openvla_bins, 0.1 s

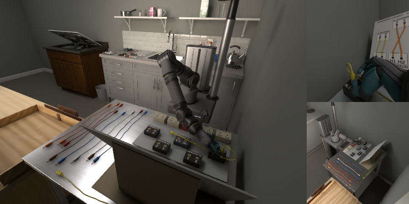R 275 202 625, 77 63 2, -21 29 -93, 11, tips 15 23 91, 14 56 92, 5 37 62. Base. Camera 621, 1 -87 -49

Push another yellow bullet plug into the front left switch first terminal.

130 118 129 133 124 127 35 128 128 128 128 128 128 128 128 128 128 128 128
